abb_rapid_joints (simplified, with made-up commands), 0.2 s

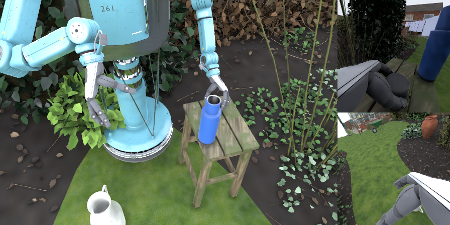R joints 56 28 -57 122 25 -98 144, 517 -72 967, 41 64 -65, 51 -75 -42, 96, tips 15 -12 123, 21 106 124, 4 106 125. L joints -27 31 -10 79 -131 -15 -137, 286 361 608, 50 -50 -71, -71 -71 0, 67, tips 16 -7 125, 21 -89 126, 4 -89 125. Torso joints 295. Camera 1009 -63 1491, -63 17 -76, 27 96 0
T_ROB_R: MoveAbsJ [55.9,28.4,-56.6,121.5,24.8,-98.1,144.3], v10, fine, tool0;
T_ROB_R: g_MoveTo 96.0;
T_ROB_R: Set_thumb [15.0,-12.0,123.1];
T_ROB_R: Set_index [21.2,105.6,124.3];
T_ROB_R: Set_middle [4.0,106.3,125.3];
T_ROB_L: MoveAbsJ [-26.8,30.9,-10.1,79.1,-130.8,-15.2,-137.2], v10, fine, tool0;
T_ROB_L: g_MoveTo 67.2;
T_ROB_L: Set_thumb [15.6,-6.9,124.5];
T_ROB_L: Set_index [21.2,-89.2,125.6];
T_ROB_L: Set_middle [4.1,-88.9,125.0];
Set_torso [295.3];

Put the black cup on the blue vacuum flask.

T_ROB_L: MoveAbsJ [-27.9,30.6,-8.7,81.0,-130.5,-14.1,-138.0], v40, fine, tool0;
T_ROB_L: g_MoveTo 52.7;
T_ROB_L: Set_thumb [16.1,-18.8,124.3];
T_ROB_L: Set_index [21.0,-82.2,125.6];
T_ROB_L: Set_middle [4.2,-83.6,124.4];
